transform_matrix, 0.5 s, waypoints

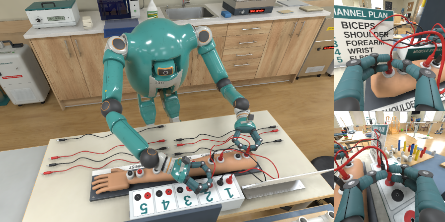R 759 -58 116, 57 79 -22, 81 -58 0, 4, tips 0 -12 131, 12 7 131, -12 10 132. L 688 157 106, 88 -42 -22, -42 -91 3, 4, tips 0 13 131, 12 -7 132, -12 -10 131. Base. Camera 1050 -325 780, -70 25 -67, 35 94 -1
right matrix: 0.129 0.814 0.567 0.759 0.184 -0.581 0.793 -0.058 0.974 0.001 -0.225 0.116; gripper: 0.004; thumb: 0.000 -0.012 0.131; index: 0.012 0.007 0.131; middle: -0.012 0.010 0.132
left matrix: 0.210 -0.424 0.881 0.688 -0.070 -0.905 -0.419 0.157 0.975 0.026 -0.220 0.106; gripper: 0.004; thumb: 0.000 0.013 0.131; index: 0.012 -0.007 0.132; middle: -0.012 -0.010 0.131
base: 0.000 0.000 0.000

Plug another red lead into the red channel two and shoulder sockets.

right matrix: 0.134 0.814 0.565 0.759 0.187 -0.581 0.792 -0.058 0.973 -0.001 -0.230 0.109; gripper: 0.000; thumb: 0.000 0.005 0.118; index: 0.012 -0.006 0.123; middle: -0.012 -0.005 0.122
left matrix: 0.216 -0.423 0.880 0.689 -0.072 -0.906 -0.418 0.156 0.974 0.027 -0.226 0.099; gripper: 0.000; thumb: 0.000 -0.005 0.118; index: 0.012 0.007 0.123; middle: -0.012 0.004 0.123
